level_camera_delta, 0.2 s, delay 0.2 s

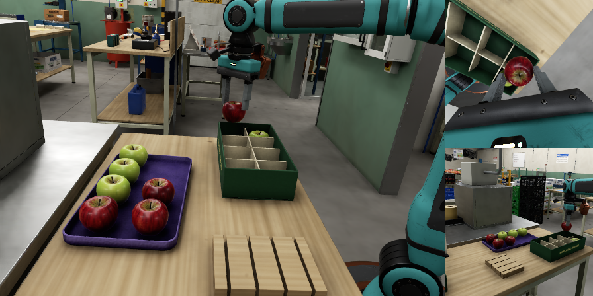R 53 234 890, 0 100 0, -76 0 65, 59. Camera 1238, 3 39 92, 100 -8 0

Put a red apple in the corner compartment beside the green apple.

R502504503500500500497
